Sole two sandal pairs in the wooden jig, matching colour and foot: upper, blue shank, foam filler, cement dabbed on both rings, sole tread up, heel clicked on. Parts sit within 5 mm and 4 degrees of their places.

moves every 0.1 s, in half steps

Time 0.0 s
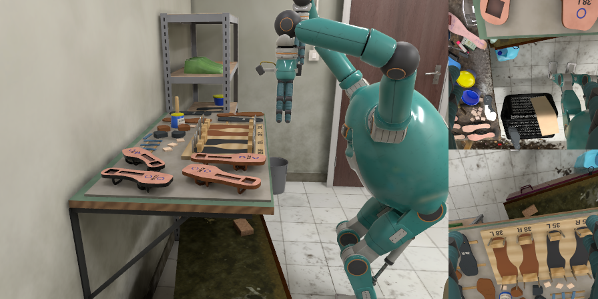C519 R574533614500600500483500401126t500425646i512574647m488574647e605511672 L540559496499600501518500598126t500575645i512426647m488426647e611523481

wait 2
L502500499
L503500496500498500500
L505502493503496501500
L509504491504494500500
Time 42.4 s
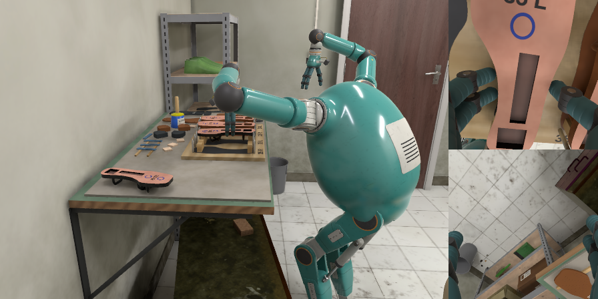C519 R611571701500600500428500430126t500425646i512574647m488574647e680541710 L503600598499600505499495600056t500537645i512463646m488464646e502553520

L489458483500486500500t500506500i500494500m500494500
L477454469500472500500i500496500
L465470453500460500500i500498500
L458488443500454500500
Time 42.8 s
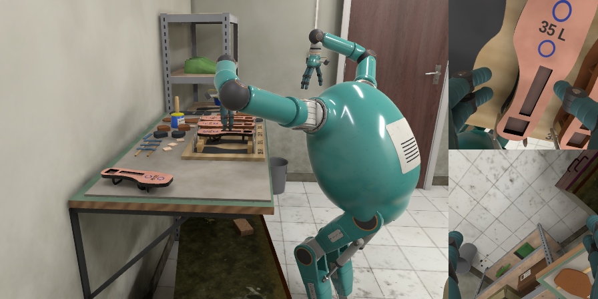C519 R611571701500600500428500430126t500425646i512574647m488574647e680541710 L497592590498600505476495597065t500542645i512459646m488459646e506550515

L454496441502450499500e543490454
L454496441502450499500
L454496441501448502500
L456498440500448500500
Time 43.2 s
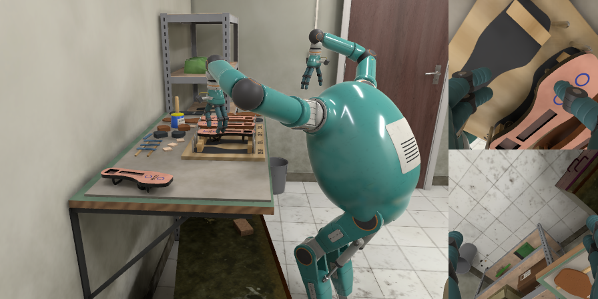C519 R611571701500600500428500430126t500425646i512574647m488574647e680541710 L487591577496600505441494581066t500542645i512459646m488459646e515548506

L456498440502450499500
L454498441503450501500
L454498441501450502500e526496481
L454498441501450502500
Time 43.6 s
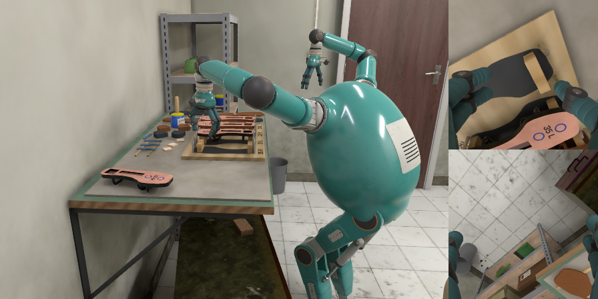C519 R611571701500600500428500430126t500425646i512574647m488574647e680541710 L477591563494600505415493553066t500542645i512459646m488459646e523546501

L454502441503450501500
L454506441503448501500
L454506441503448501500
L454506441503450501500
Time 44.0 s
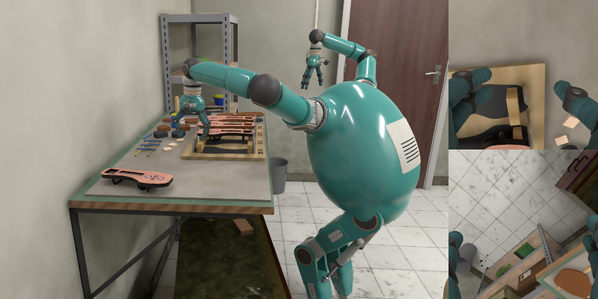C519 R611571701500600500428500430126t500425646i512574647m488574647e680541710 L466592550493600505402492516066t500542645i512459646m488459646e527544499

L454508441503450501500e505500497
L454508441503450501500e502502499
L454506441503450501500e498500501
L456506440503450501500
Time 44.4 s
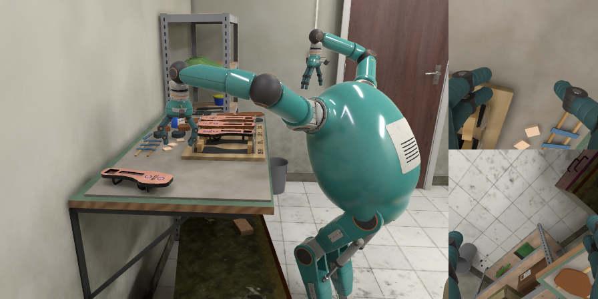C519 R611571701500600500428500430126t500425646i512574647m488574647e680541710 L456594537491599504403492478066t500542645i512459646m488459646e528544499

L454508441503450501500
L454508441504450500500
L455508442504450500500
L454508441504450503500
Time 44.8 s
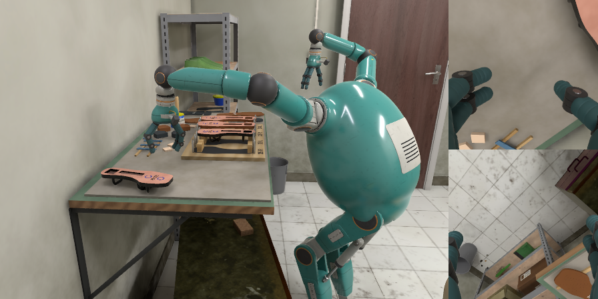C519 R611571701500600500428500430126t500425646i512574647m488574647e680541710 L446596524490599504418494443066t500542645i512459646m488459646e525544501

L454506441504450503500
L454506441505450502500e471516514
L452508442504450500500
L452508442504450500500
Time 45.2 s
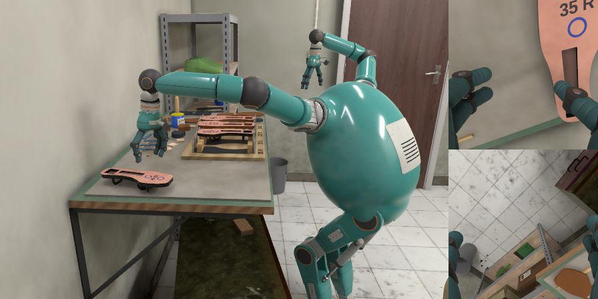C519 R611571701500600500428500430126t500425646i512574647m488574647e680541710 L436597511488599504445497417066t500542645i512459646m488459646e519547504

L455508442505450502500
L460508447505456502500
L470510462503468501500
L481514478500480500500
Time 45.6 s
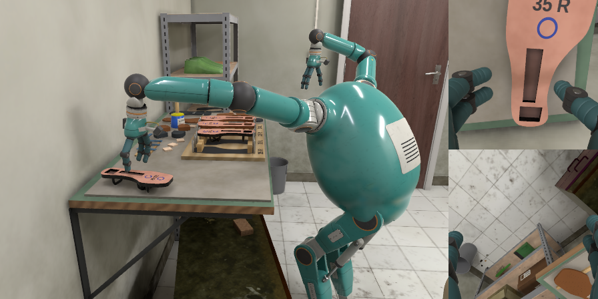C519 R611571701500600500428500430126t500425646i512574647m488574647e680541710 L428599501487599504471500404066t500542645i512459646m488459646e510551510

L492508489
L498502496499498503500
hold
L500500500500500500500
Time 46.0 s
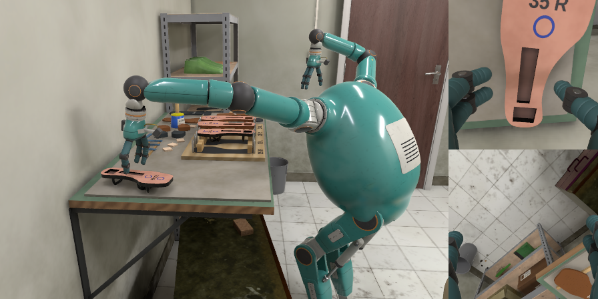C519 R611571701500600500428500430126t500425646i512574647m488574647e680541710 L428600500486599503474499404066t500542645i512459646m488459646e510551510

hold
hold
L497514495
L495528491
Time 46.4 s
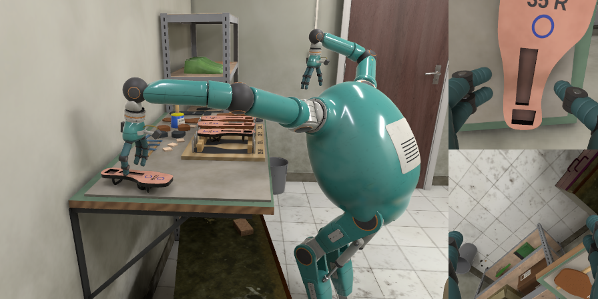C519 R611571701500600500428500430126t500425646i512574647m488574647e680541710 L427602499486599503474499404066t500542645i512459646m488459646e509552511

L495532496
L499528498
L502516499
hold
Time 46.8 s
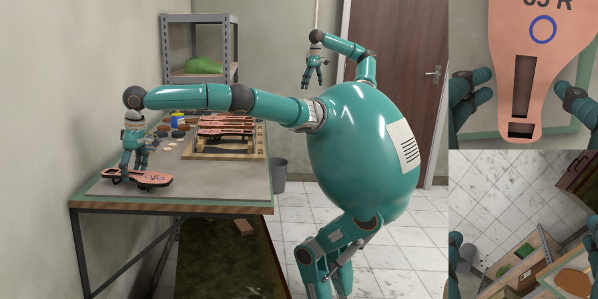C519 R611571701500600500428500430126t500425646i512574647m488574647e680541710 L427607499486599503473499404066t500542645i512459646m488459646e509553511

L500500500
hold
Lt500496500i500504500m500504500
L500502500t500495500i500505500m500505500
Lt500495500i500505500
Lt500495500i500505500m500505500
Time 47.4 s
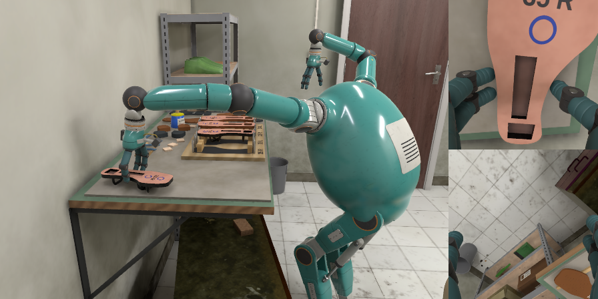C519 R611571701500600500428500430126t500425646i512574647m488574647e680541710 L427607499486599503473499404056t500537645i512464647m488463646e509553511

Lt500495500i500505500m500505500
Lt500496500i500505500
Lt500499500i500501500m500500501
Lt500487498i500509499m500508499
Lt500475493i500518496m500518496
Lt500467488i500526493m500525493
